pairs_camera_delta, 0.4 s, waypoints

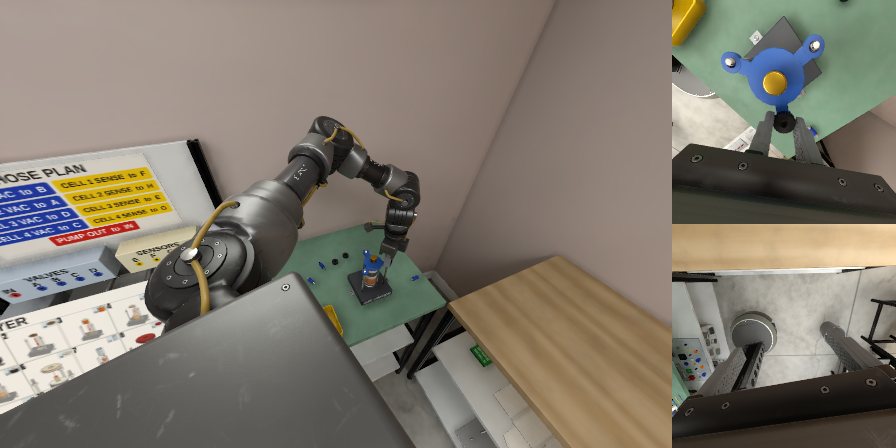R 571 415 3, 0 76 65, 56 54 -63, 110. L 183 126 782, 0 76 65, 51 -56 65, 27. Head 56 41. Camera 1636, 0 -76 -65

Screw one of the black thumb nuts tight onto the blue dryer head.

R: position x=-1 y=+1 z=+0 | L: position x=-1 y=+0 z=+0 rotation rx=+0.0 ry=+29.5 rz=+25.6 grip=+15
